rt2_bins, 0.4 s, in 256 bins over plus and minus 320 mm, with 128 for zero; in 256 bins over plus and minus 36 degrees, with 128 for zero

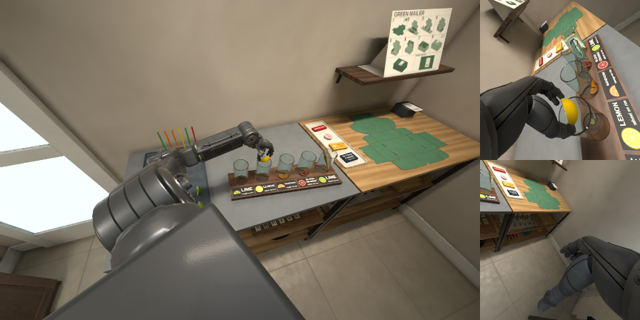R 388 -390 1310, 0 0 -100, 100 0 0, 81, tips 13 -10 103, 18 89 104, 3 90 105, -11 90 102, -24 88 86. L 521 378 1036, 0 0 -100, -100 9 0, 45, tips 13 -10 105, 20 -70 106, 6 -66 105, -8 -34 51, -18 -34 46. Base. Head 50 48. Camera 104 60 1586, 43 51 -74, 76 -64 0

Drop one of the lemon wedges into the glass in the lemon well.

0 128 128 128 128 128 128 0 128 128 128 128 128 128 128 128 128 128 128 128 128 128 128 128 128 128 127 127 128 160 128 128 128 128 128 128 128 128 128 128 128 128 128 128 128 128 128 128 128 128
